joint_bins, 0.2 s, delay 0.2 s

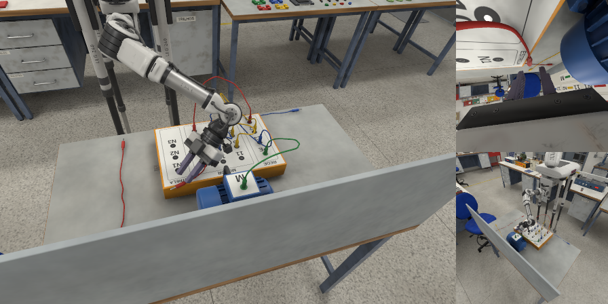R joints 6 108 -123 75 77 -95 -52, 870 104 102, 34 -69 -64, 90 45 -1, 30. Torso joints 606. Base. Camera 1361 56 746, -63 23 -74, 29 96 5

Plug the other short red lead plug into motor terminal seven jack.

129 125 128 127 127 129 128 56 128 128 128 128
